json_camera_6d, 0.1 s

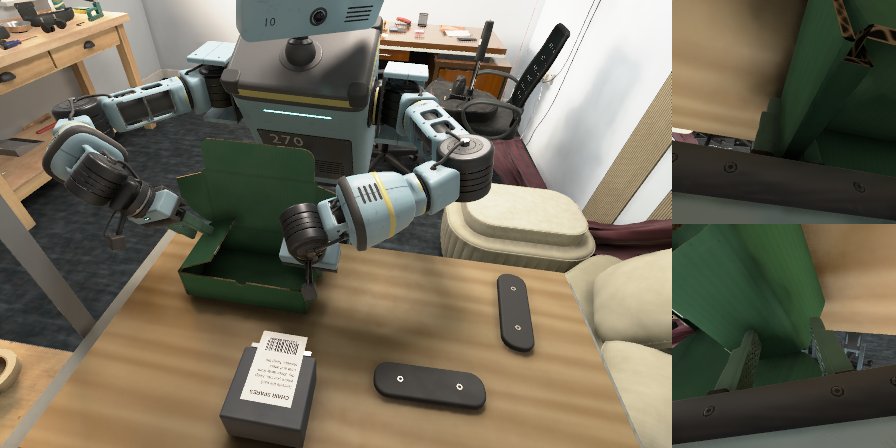R -293 16 745, 55 44 70, -82 12 57, 50. L -45 100 770, 4 43 90, -98 -14 11, 10. Base. Camera 627, 3 -75 -66
{"right": {"position": [-0.293, 0.016, 0.745], "rotation": [-0.169, 0.889, -0.426, -0.815, 0.116, 0.567], "gripper": 0.050}, "left": {"position": [-0.045, 0.100, 0.770], "rotation": [-0.178, 0.891, -0.418, -0.983, -0.143, 0.114], "gripper": 0.010}, "base": [0.000, 0.000, 0.000]}

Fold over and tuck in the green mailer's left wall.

{"right": {"position": [-0.275, 0.030, 0.752], "rotation": [-0.174, 0.900, -0.400, -0.924, -0.009, 0.382], "gripper": 0.050}, "left": {"position": [-0.046, 0.106, 0.779], "rotation": [-0.184, 0.913, -0.365, -0.982, -0.150, 0.119], "gripper": 0.008}, "base": [0.000, 0.000, 0.000]}
